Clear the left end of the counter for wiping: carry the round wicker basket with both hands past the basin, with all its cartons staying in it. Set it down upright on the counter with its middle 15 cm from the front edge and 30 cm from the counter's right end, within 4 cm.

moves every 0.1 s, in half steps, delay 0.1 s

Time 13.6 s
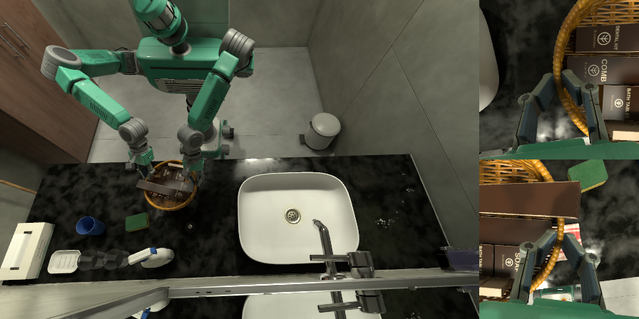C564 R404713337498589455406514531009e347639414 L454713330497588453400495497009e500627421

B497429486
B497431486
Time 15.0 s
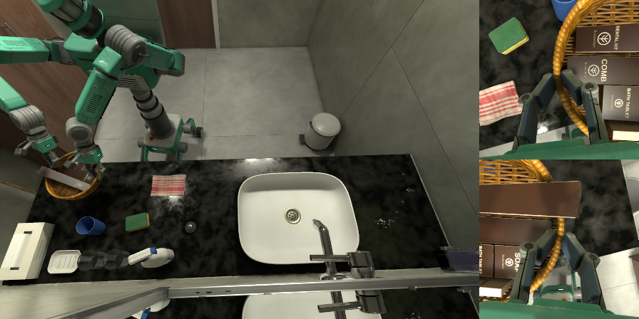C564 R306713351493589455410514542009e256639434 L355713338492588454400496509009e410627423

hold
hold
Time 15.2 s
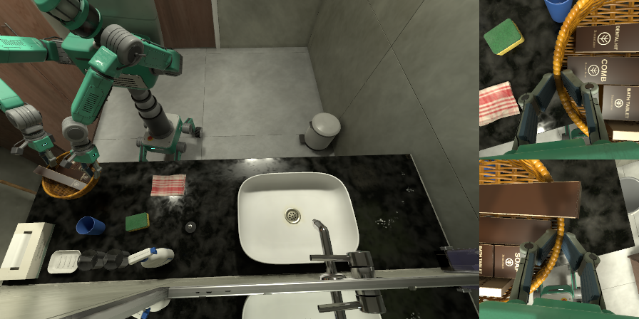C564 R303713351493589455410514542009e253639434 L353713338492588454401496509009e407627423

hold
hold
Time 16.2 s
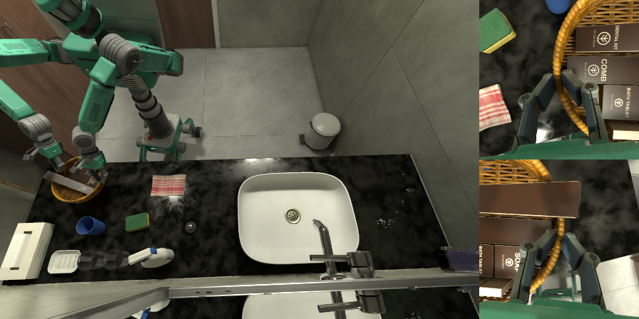C564 R303728350493589455410514542009e253643431 L353728337491589454401495510009e402631419

R498582502 L498582502e454542477
R500576502 L500576502
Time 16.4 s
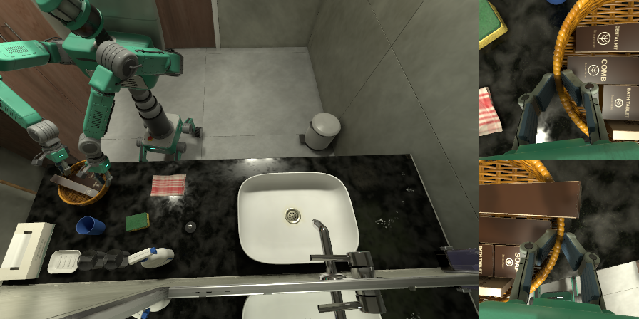C564 R303738350493589455410514542009e254647428 L352738337491589454401495510009e398635416

R500564502 L500564504
R500548504 L502548504
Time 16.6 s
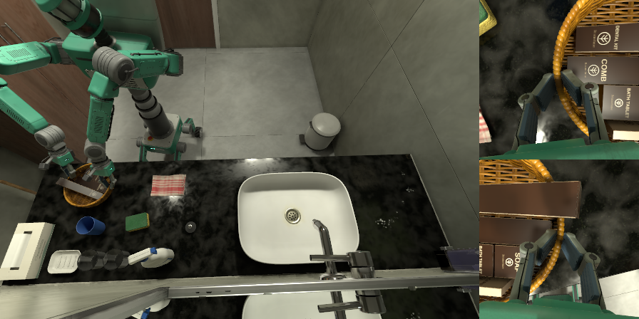C564 R303747350493589455410514542009e256651425 L352747337491589454401495510009e393639415

R502528504 L502530502
R502516504 L502516502
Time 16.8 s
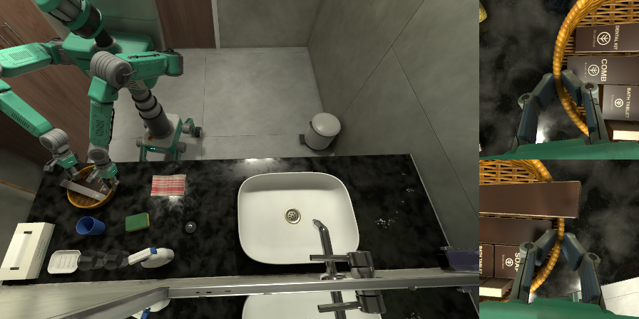C564 R303752350493589455410514542009e257654423 L352752337491588454401495510009e390642414

R502506502 L502506502
hold
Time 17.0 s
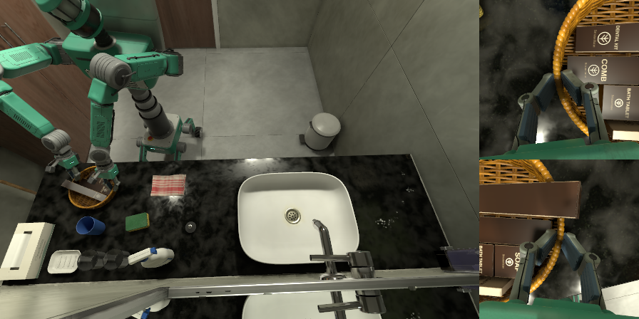C564 R303753350493589455410514542009e257655423 L352753337491588454401495510009e389644413

hold
R502498502500500500500
hold
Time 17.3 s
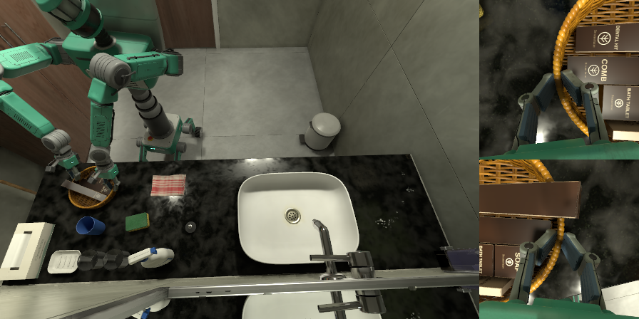C564 R303753350493589455410514542009e257655423 L352753337492588454401495510009e388644413

hold
hold
R502496502
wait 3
R502498502500500500520 L502500504500500500520
hold
hold
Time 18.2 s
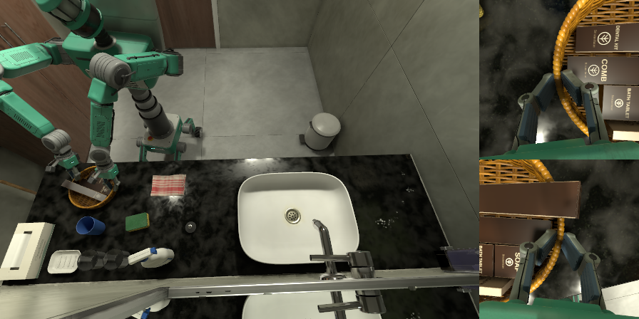C564 R303753350493589455410514542009e257655423 L352753337491588454401495510009e388644413

hold
hold
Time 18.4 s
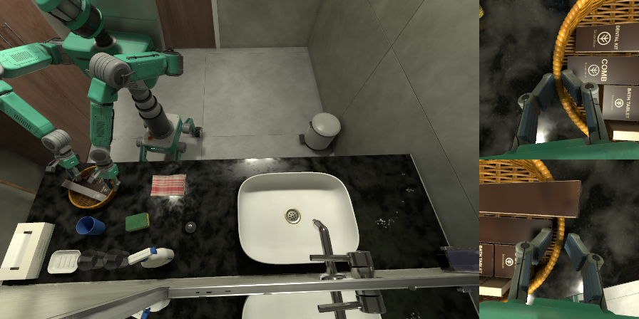C564 R303753351493589455410514542028e257655423 L352753337491588453401496510009e388644413

hold
R500492502 L500494502
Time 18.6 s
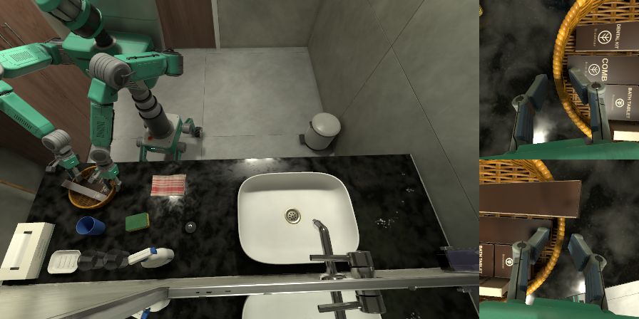C564 R303753350493589455410514542029e257655423 L352754337492588454401496510029e388644413

R500484502 L502482502
R502468504 L504464504
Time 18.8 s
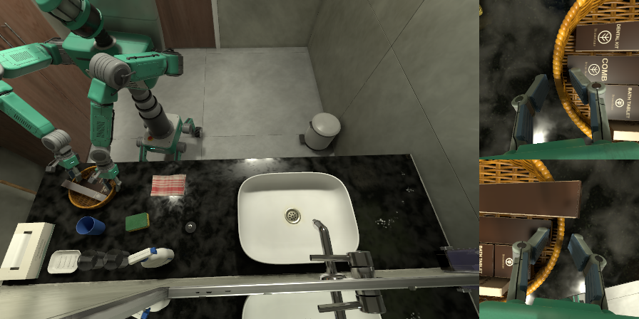C564 R303753350493589455410514542029e257655423 L352753337492588454401496510029e388644413

R502440510 L506438508
R500416520500500500540 L508416516500500500540
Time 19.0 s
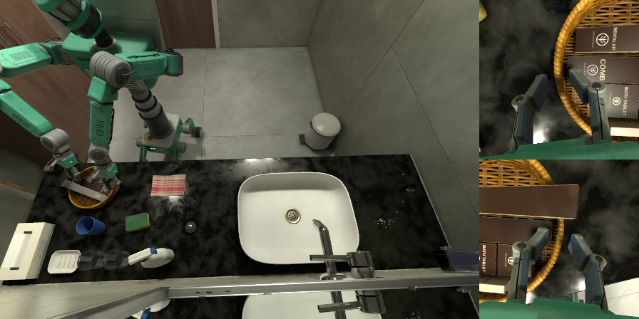C564 R303750350493589455410514542029e257653424 L352750337492588454401496510029e390642414

R497410534500500500540 L511410528500500500540
R497418548500500500540 L517418540500500500540
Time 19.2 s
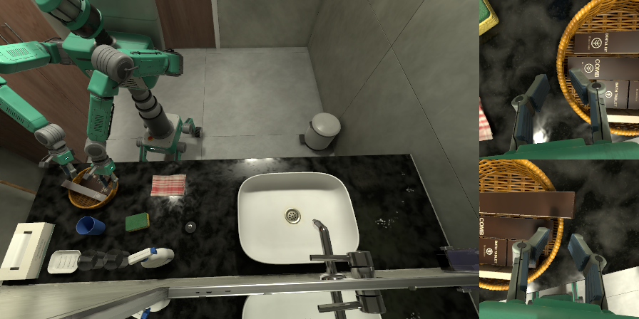C564 R303741352493589455410514542029e254648427 L353742339492588454401496510029e394636417

R497432562502500500540 L525432554500500500540
R495448570502500502540 L529448561500500500540
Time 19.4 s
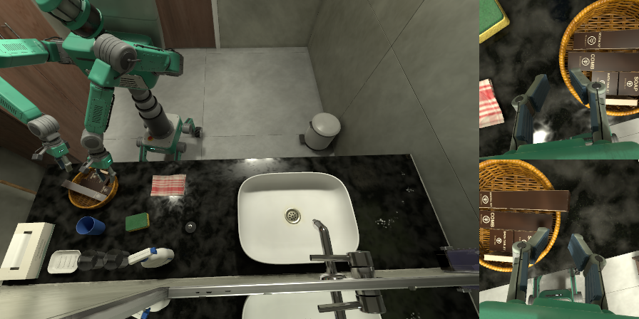C564 R302732357493589455410514542031e252642432 L355732343492588453401496510031e398630421

R495466560500500500532 L523466552502500500532e515466538
R497484542 L515482538502500500500e508480524
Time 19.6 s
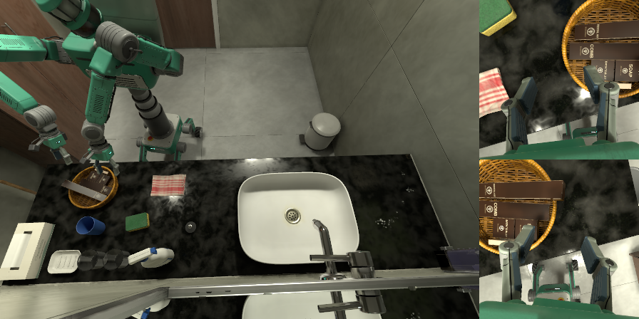C564 R302727365493589455410514542069e249637437 L358727349492588453401496510069e401624428

R498496520 L508494518
hold
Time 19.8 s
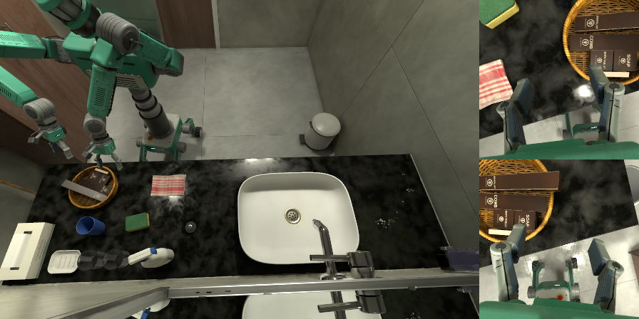C564 R301725370493589455410514541081e247635440 L360725354492588454401496510080e402621431

hold
hold
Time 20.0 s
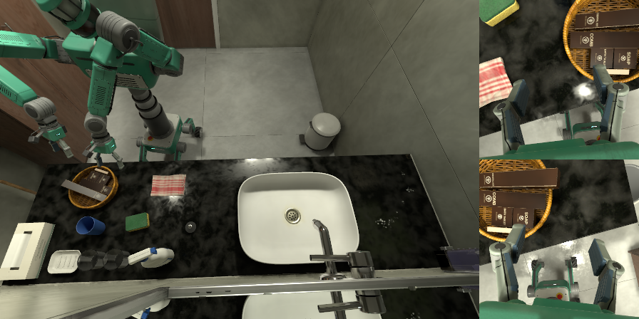C564 R301725370493589455410514542081e247635441 L360725354492588454401496510081e402621432

R502496502
hold
hold
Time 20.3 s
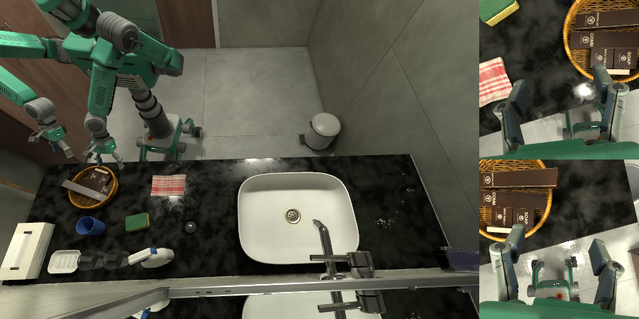C564 R301725370493589455410514542081e247635441 L360725354492588454401496510081e402621432

hold
hold
L504498502
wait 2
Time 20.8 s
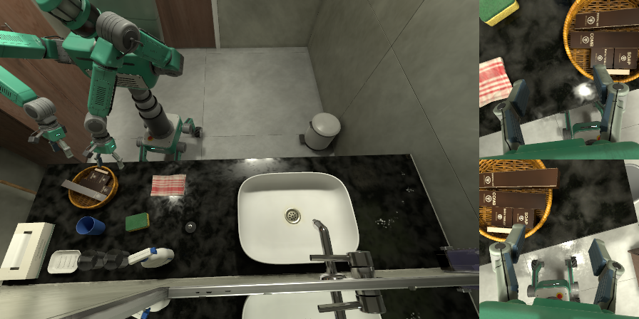C564 R301725370493589455410514542081e247635440 L360725354492588454401496510081e402621432

hold
hold
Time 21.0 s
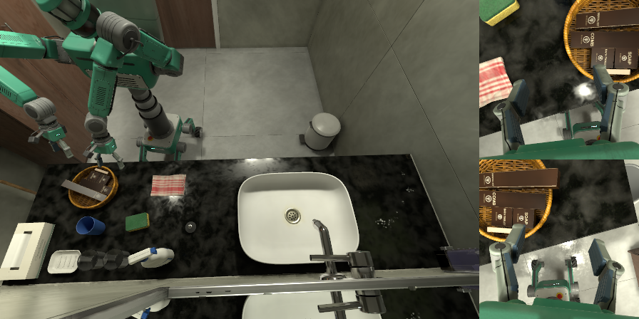C564 R301725370493589455410514542081e247635440 L360725354492588454401496510081e402621432

hold
hold
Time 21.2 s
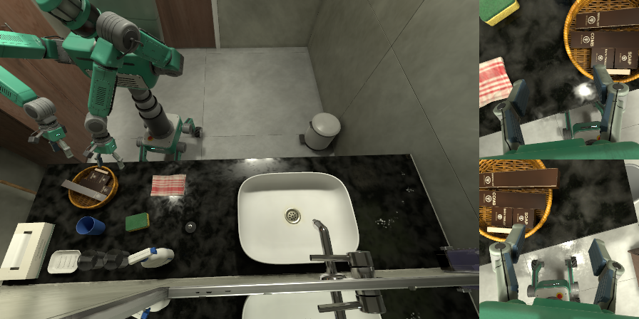C564 R301725370493589455410514542081e247635440 L360725354492588454401496510081e402621432

hold
hold
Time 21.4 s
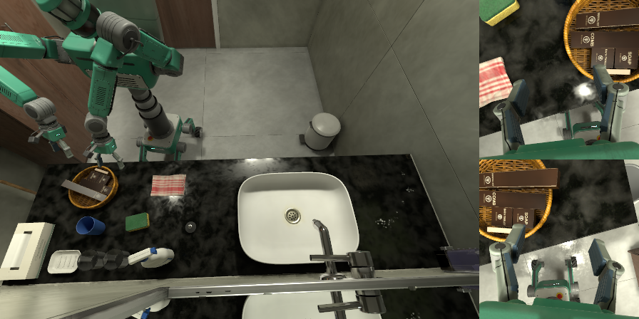C564 R301725370493589455410514542081e247635440 L360725354492588454401496510081e402621432

hold
hold
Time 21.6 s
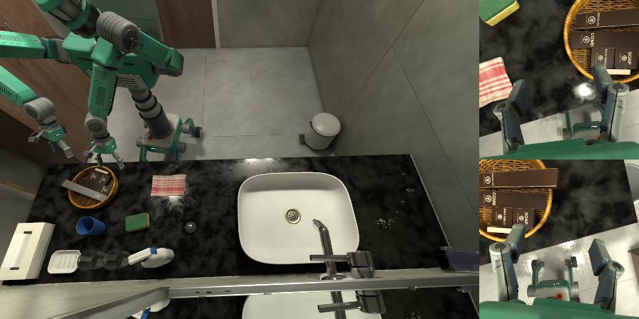C564 R301725370493589455410514542081e247635440 L360725354492588454401496510081e402621432

done
